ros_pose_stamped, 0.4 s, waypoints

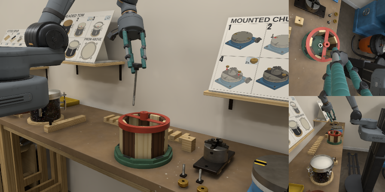R 463 -140 322, -34 -41 -84, -43 -73 53, 45. Base. Camera -251 -704 414, 79 58 -22, 59 -81 1
pose: {position: {x: 0.4631, y: -0.1404, z: 0.3224}, orientation: {x: 0.923, y: -0.264, z: -0.110, w: 0.256}}
gripper: {position: 0.0450}
base: {forward: 0.0000, left: 0.0000, turn_left: 0.000}

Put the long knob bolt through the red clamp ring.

pose: {position: {x: 0.4468, y: -0.1880, z: 0.3284}, orientation: {x: 0.910, y: -0.287, z: -0.095, w: 0.286}}
gripper: {position: 0.0359}
